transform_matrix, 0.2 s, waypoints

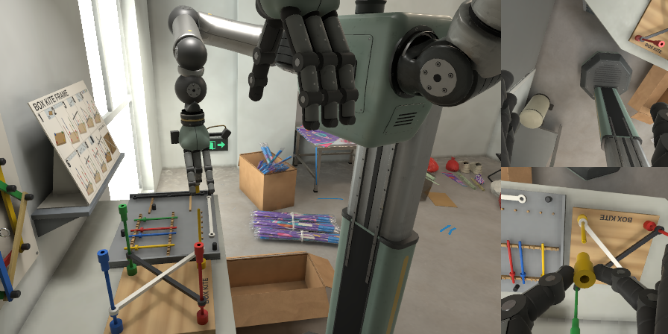R 408 -188 315, 0 3 -100, 16 99 3, 15, tips 0 -18 144, 23 84 143, 0 15 146, -23 79 144. L 440 259 603, 0 0 -100, 0 -100 0, 126, tips 0 76 145, 23 -74 147, 0 -74 147, -23 -74 147. Base. Camera 657 570 670, -44 -81 -38, -88 47 2
right matrix: -0.987 0.162 -0.001 0.408 0.161 0.986 0.032 -0.188 0.006 0.031 -0.999 0.315; gripper: 0.015; thumb: 0.000 -0.018 0.144; index: 0.023 0.084 0.143; middle: 0.000 0.015 0.146; ring: -0.023 0.079 0.144
left matrix: 1.000 0.000 -0.002 0.440 0.000 -1.000 0.002 0.259 -0.002 -0.002 -1.000 0.603; gripper: 0.126; thumb: 0.000 0.076 0.145; index: 0.023 -0.074 0.147; middle: 0.000 -0.074 0.147; ring: -0.023 -0.074 0.147
base: 0.000 0.000 0.000

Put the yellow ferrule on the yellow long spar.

right matrix: -0.957 0.291 0.001 0.408 0.291 0.956 0.032 -0.186 0.008 0.031 -0.999 0.303; gripper: 0.000; thumb: 0.000 -0.007 0.140; index: 0.023 0.088 0.139; middle: 0.000 -0.002 0.139; ring: -0.023 0.078 0.145
left matrix: 1.000 0.000 -0.002 0.441 0.000 -1.000 0.001 0.259 -0.002 -0.001 -1.000 0.603
